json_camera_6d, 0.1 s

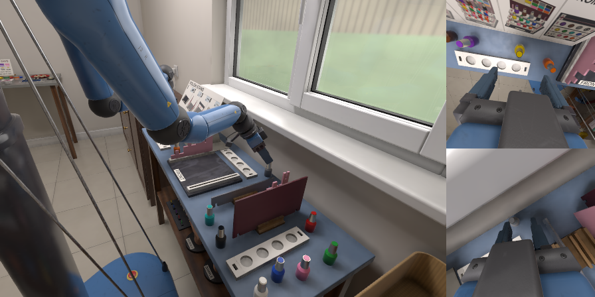R 167 31 879, 56 69 45, 11 47 -87, 42. L -263 -130 1101, -3 89 46, 47 42 -78, 94. Base. Camera 535, 3 -89 -46
{"right": {"position": [0.167, 0.031, 0.879], "rotation": [0.819, -0.542, -0.189, 0.112, 0.474, -0.873], "gripper": 0.042}, "left": {"position": [-0.263, -0.130, 1.101], "rotation": [0.882, -0.191, 0.430, 0.470, 0.423, -0.775], "gripper": 0.094}, "base": [0.000, 0.000, 0.000]}

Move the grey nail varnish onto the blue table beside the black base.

{"right": {"position": [0.175, 0.028, 0.891], "rotation": [0.781, -0.616, -0.106, 0.250, 0.463, -0.850], "gripper": 0.042}, "left": {"position": [-0.263, -0.130, 1.101], "rotation": [0.882, -0.191, 0.430, 0.470, 0.423, -0.775], "gripper": 0.094}, "base": [0.000, 0.000, 0.000]}
